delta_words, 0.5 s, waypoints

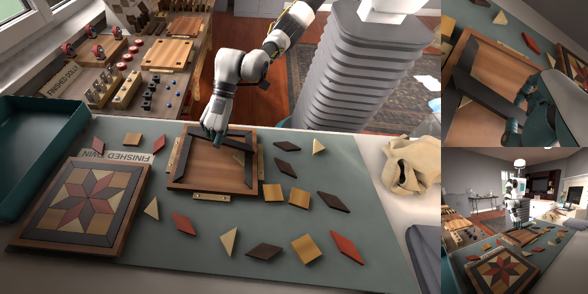R 7 484 421, 0 100 0, -35 0 -94, 9, tips 18 29 107, 18 63 108, 6 44 63, -10 42 56, -22 42 51. Base. Camera 538, 1 77 64, 100 -1 0

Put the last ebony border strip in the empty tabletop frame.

R right 2 up 1 tipaway 0 close 9t500508497i501490495m500500500r500499500l501500500 B500479519
